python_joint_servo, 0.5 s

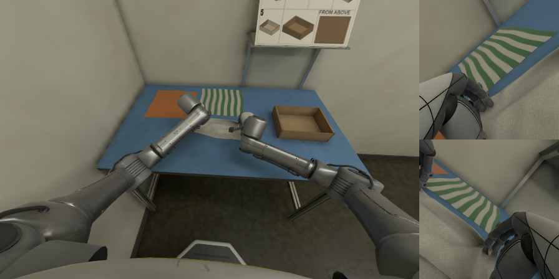R joints 41 33 -60 97 3 -68 73, 715 -111 826, 26 0 -97, 97 1 26, 58, tips 13 15 134, 25 89 135, 7 89 135, -12 89 131. L joints 40 16 -33 81 14 -73 35, 755 109 817, 2 0 -100, -99 12 -2, 61, tips 12 -12 134, 25 -88 136, 6 -89 135, -12 -89 131. Torso joints 721. Base. Head 5 50. Camera 132 6 1415, 64 6 -77, 9 -100 0
right.servo_j([0.718, 0.574, -1.042, 1.687, 0.045, -1.178, 1.280])
right.gripper.move(0.058)
right.move_thumb(0.013, 0.015, 0.134)
right.move_index(0.025, 0.089, 0.135)
right.move_middle(0.007, 0.089, 0.135)
right.move_ring(-0.012, 0.089, 0.131)
left.servo_j([0.702, 0.271, -0.580, 1.410, 0.242, -1.268, 0.616])
left.gripper.move(0.061)
left.move_thumb(0.012, -0.012, 0.134)
left.move_index(0.025, -0.088, 0.136)
left.move_middle(0.006, -0.089, 0.135)
left.move_ring(-0.012, -0.089, 0.131)
torso.move(0.721)
base.move(0.000, 0.000, 0.000)
head.move(0.086, 0.871)

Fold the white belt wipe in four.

right.servo_j([0.708, 0.580, -1.042, 1.695, 0.039, -1.178, 1.282])
right.move_thumb(0.012, 0.015, 0.134)
right.move_index(0.025, 0.086, 0.135)
right.move_middle(0.007, 0.087, 0.135)
right.move_ring(-0.012, 0.085, 0.131)
left.servo_j([0.705, 0.275, -0.576, 1.398, 0.259, -1.248, 0.599])
left.gripper.move(0.054)
left.move_thumb(0.012, -0.019, 0.134)
left.move_index(0.025, -0.084, 0.136)
left.move_middle(0.006, -0.088, 0.135)
left.move_ring(-0.012, -0.085, 0.131)
